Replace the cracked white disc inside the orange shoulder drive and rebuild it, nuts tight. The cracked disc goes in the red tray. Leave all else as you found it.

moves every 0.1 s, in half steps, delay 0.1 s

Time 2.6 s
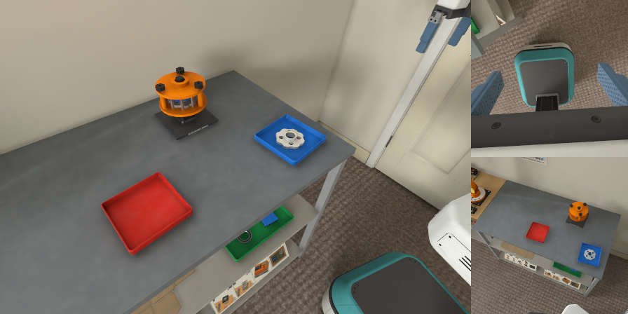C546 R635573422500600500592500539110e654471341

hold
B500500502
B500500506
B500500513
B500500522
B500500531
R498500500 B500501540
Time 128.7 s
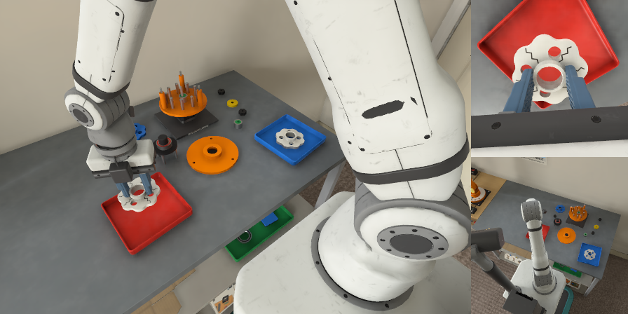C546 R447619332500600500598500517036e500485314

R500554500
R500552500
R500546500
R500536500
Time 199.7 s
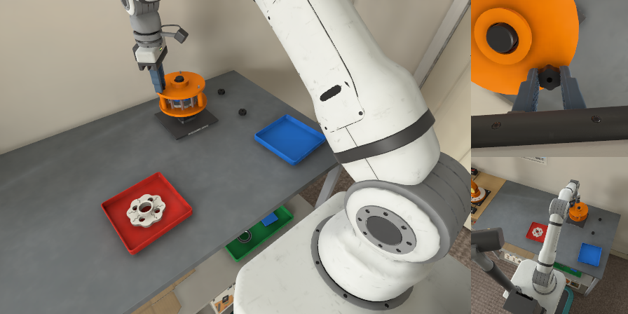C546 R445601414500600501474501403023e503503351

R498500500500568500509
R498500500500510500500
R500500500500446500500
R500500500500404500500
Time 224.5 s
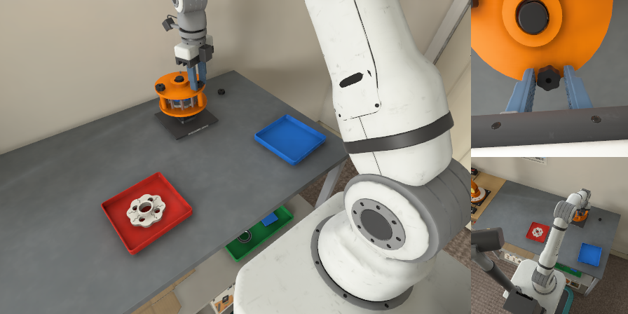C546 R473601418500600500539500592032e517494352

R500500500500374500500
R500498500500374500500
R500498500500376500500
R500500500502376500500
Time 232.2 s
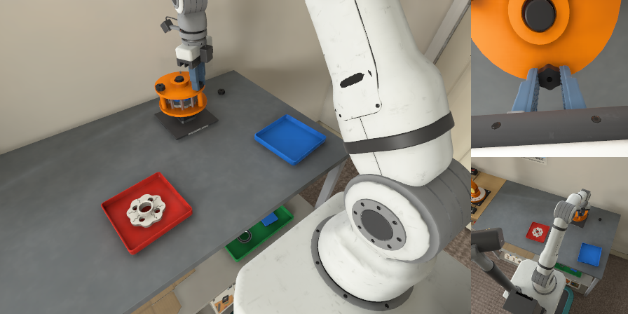C546 R473601418500600500560500580023e517494352

R497500503500626500500
R499500504500626500500
R499500504500626500500
R499500504500626500500
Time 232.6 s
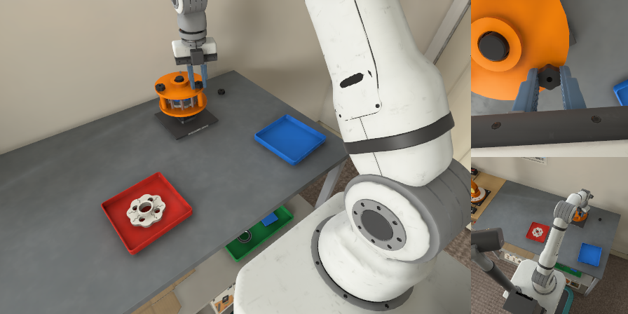C546 R473601418500600500600500506023e517494352

R499500504500626500500
R499500504500626500500
R499500504500626500500
R499500504500626500500
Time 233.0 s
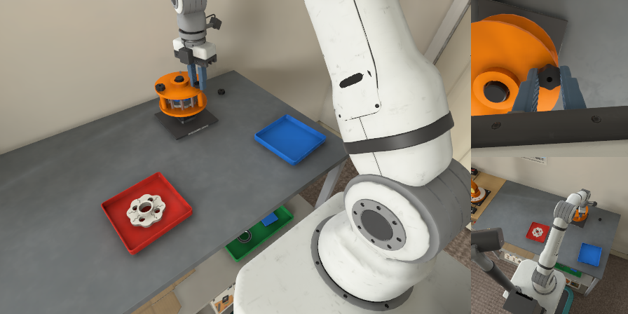C546 R473601418500600500570500429023e517494352

R500500502500626500500
R500500502500626500500
R500500502500626500500
R500500502500626500500
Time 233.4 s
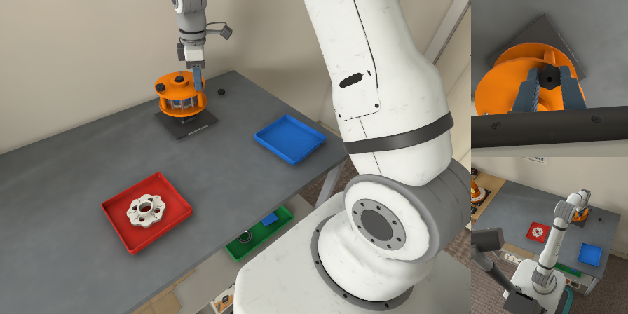C546 R473601418500600500491500400023e517494352

R500500502500616500510
R500500502500570500509
R500500502500512500500
R500500500500446500500
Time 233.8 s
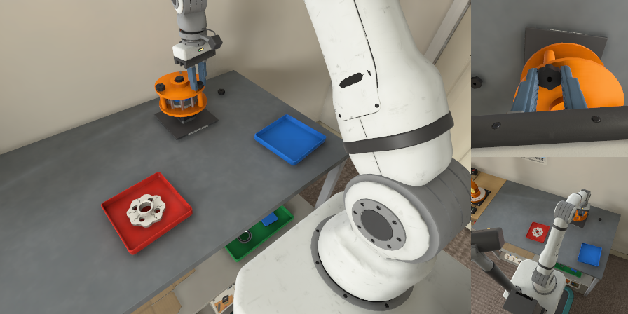C546 R472601418500600500434500425029e517494352

R502500498500402500500
R500500498500380500500
R500500500500376500500
R500498500500374500500
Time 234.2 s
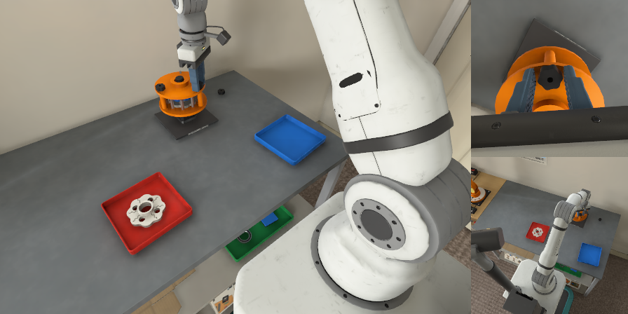C546 R473601418500600500483500402032e517494352

R500498500500374500500
R500500500500376500500
R500500500500376500500
R500500500500376500500
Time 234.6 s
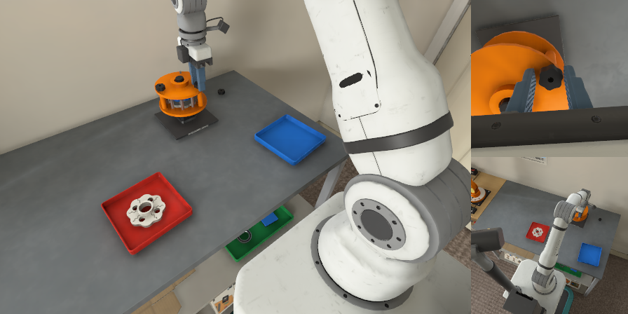C546 R472601418500600500571500430032e517494352

R500498500500376500500
R500500500500376500500
R500500500500374500500
R500500500500374500500
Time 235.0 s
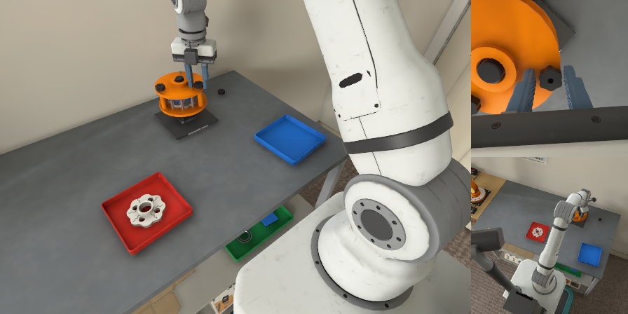C546 R472601418500600500600500498032e517494352

R500498500500376500500
R500500500500376500500
R502500498500376500500
R502500498500374500500
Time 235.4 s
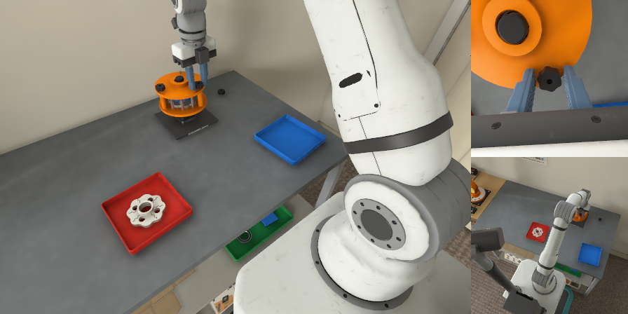C546 R472601418500600500558500581032e517494352

R500498500500374500500
R500500500500376500500
R500500500500376500500
R500500500500376500500
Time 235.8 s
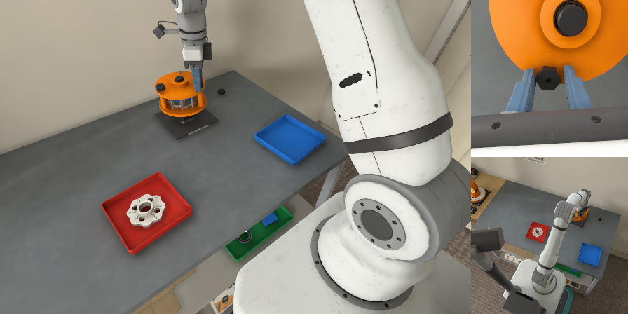C546 R473601418500600500477500597032e517494352

R500498500500376500500
R500500500500376500500
R500500500500382500500
R500500500500422500500
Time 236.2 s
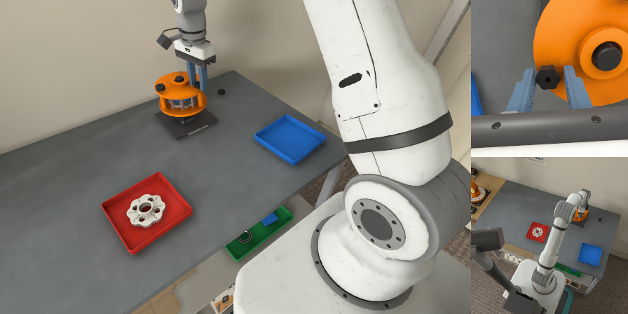C546 R473601418500600500411500546032e517495352

hold
hold
R500498498500500502500
hold
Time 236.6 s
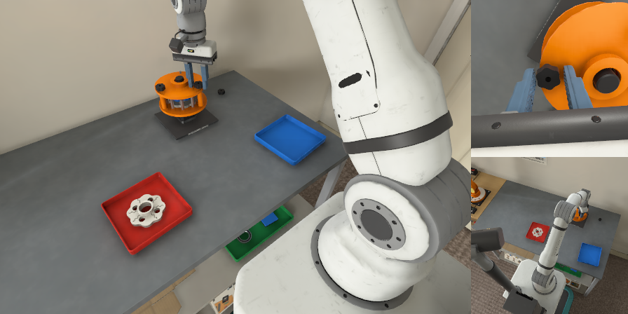C546 R472601418500600500403500524032e517495352

hold
hold
R500500500500508500468
R502500500500522500500
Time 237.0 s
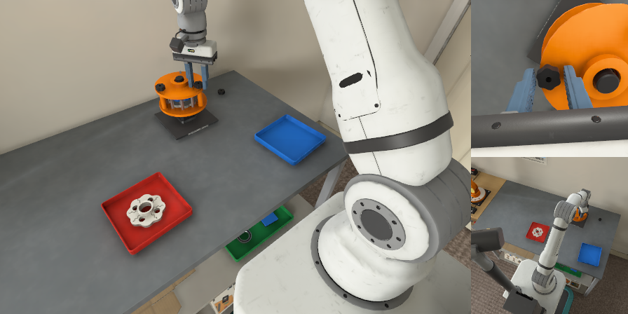C546 R472601418500600500403500524032e517494352

R502500500500558498500
R500500500500592498500
R498500500500612500500
R498500502500616500500
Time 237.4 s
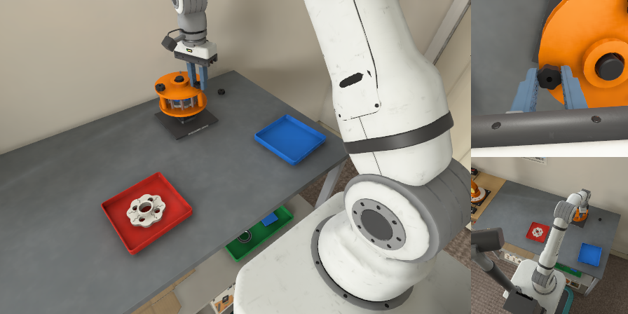C546 R473601418500600500417500556025e517494352

R498500502500618500500
R498500502500618500500
R498500502500618500500
R498500502500618500500
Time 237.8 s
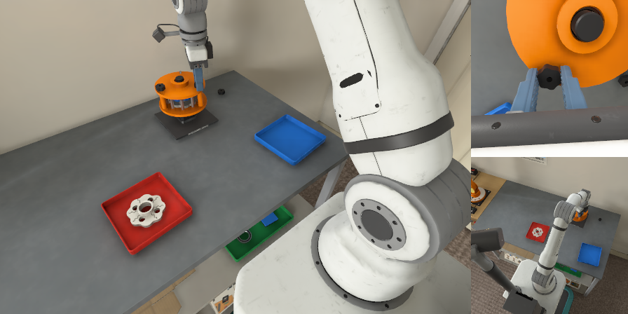C546 R473601418500600500493500600025e517494352

R498500502500618500500
R497500503500618500500
R497500503502618500500
R497500503502616500500
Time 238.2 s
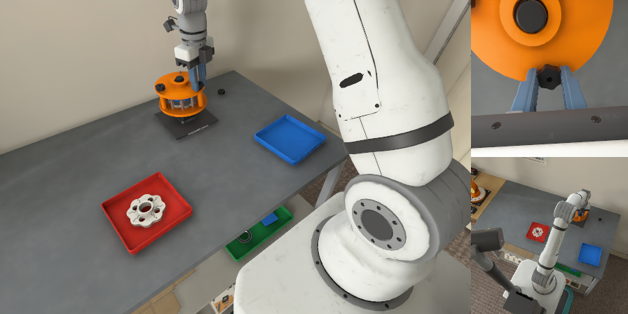C546 R473601418500600500568500573024e517494352

R500500502500598500500
R500500502500580500500
R500500502500568500500
R500500502500566500500
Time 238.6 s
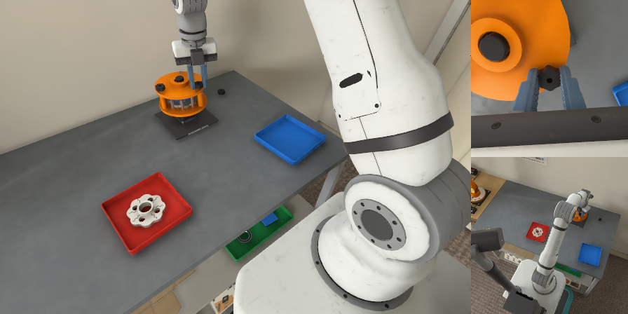C546 R473601418500600500597500523023e517494352

R500500502500566500500
R500500502500566500500
R500500502500566500500
R500500502500564500500
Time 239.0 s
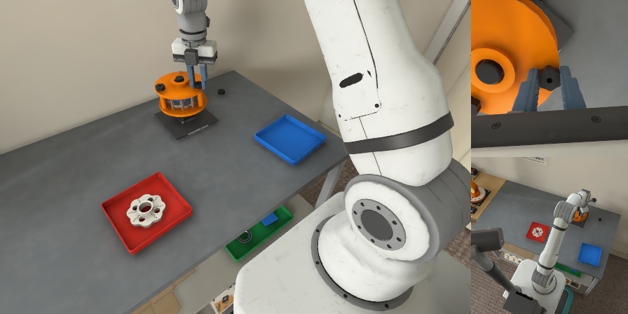C546 R473601418500600500597500474023e517494352

R500500502500552500500
R500500502500538500500
R500500500500500500500
hold
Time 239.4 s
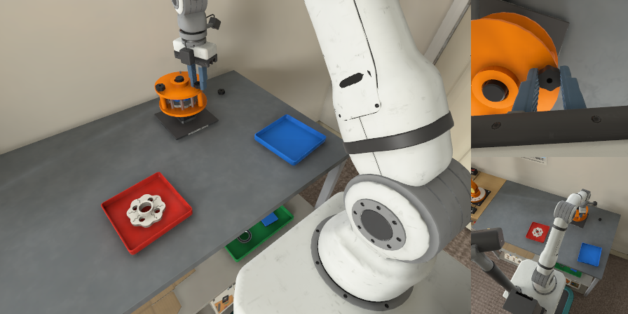C546 R473601418500600500585500448023e517494352

hold
hold
hold
R500500500500496500513
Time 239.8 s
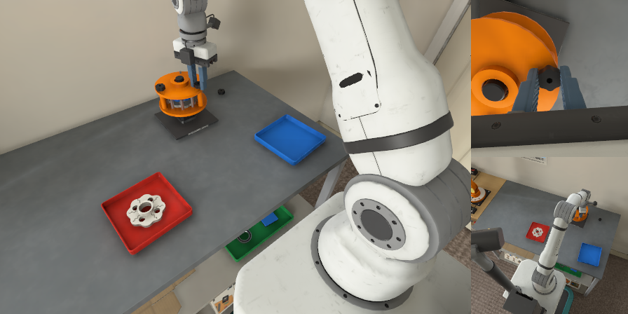C546 R473601418500600500587500451023e517494352

hold
hold
hold
hold
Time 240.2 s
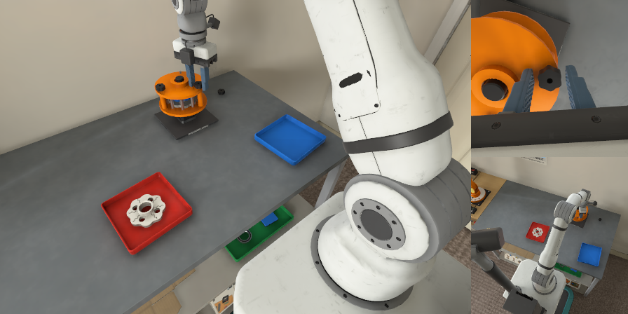C546 R473601418500600500588500452036e517494352

R500486500
R500464500
R503450505500494500500
R505452513500484500500
R511466533500464500500
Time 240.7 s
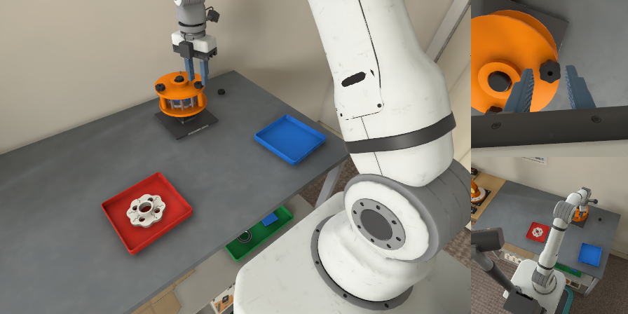C546 R473595419500600500589500454036e519492350

R516478557500438500500
R523492574500414500500
R525498585500396500500
R525502585500388500500
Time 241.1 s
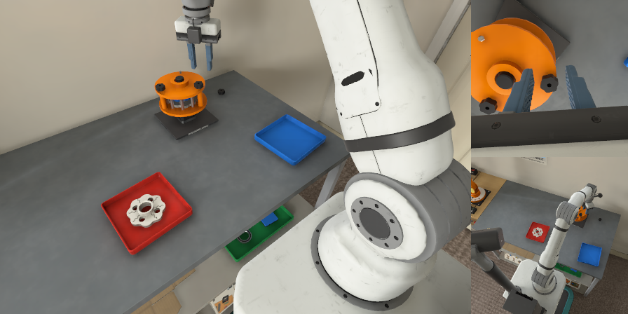C546 R476591431500600500600500499036e520498357

R525502583502384500500
R525504581502384500500
R527504584502384500500
R525510583500390500500
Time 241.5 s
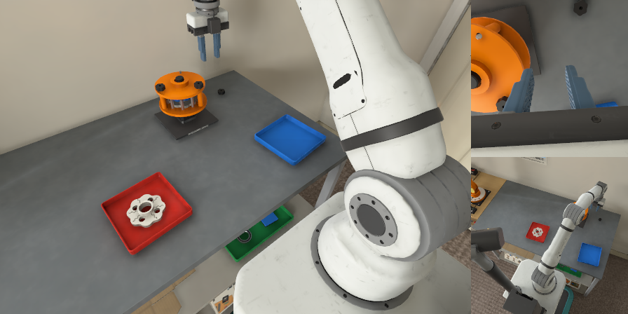C546 R481591447499600500571500571036e521508368

R524516581500400500500
R521526566502422500500
R515534544502446500500
R508554522502470498500
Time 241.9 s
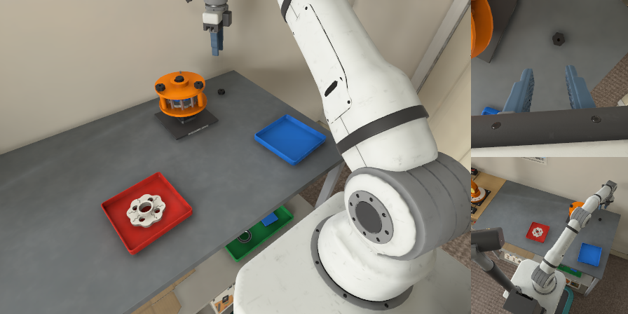C546 R486595462499600500516500599036e521523378

R502580509
R500604502
R500618500
R500608500
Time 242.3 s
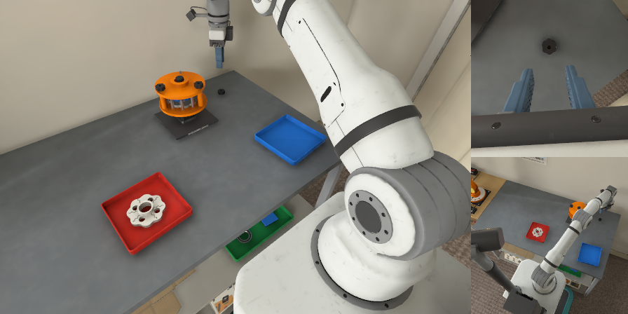C546 R486609464500600500507500600036e521528380

R500588498
R500550500
R500522500
hold
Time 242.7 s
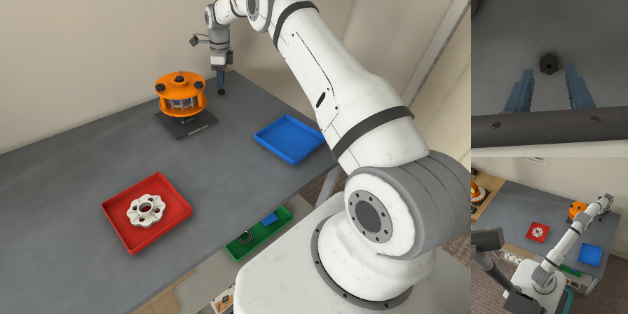C546 R486627464500600500507500600036e519536383

hold
hold
hold
R500512498
R500524498
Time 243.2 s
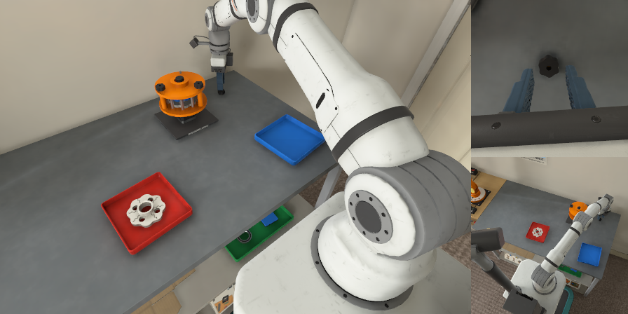C546 R486628464500600501507499600036e519536383

R500528498
R500522500
R502518498500502502500
R502516500
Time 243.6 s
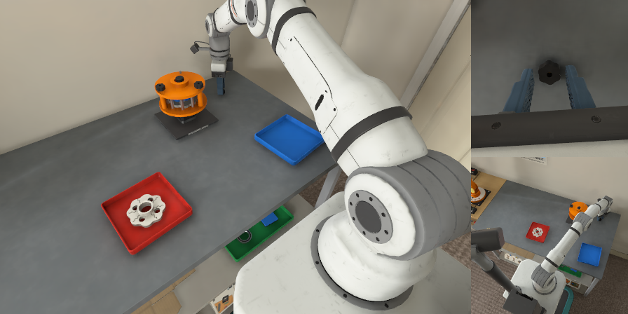C546 R486633464500600500508500600036e519539384

R500508500500500500500
hold
hold
R502500500500500500479
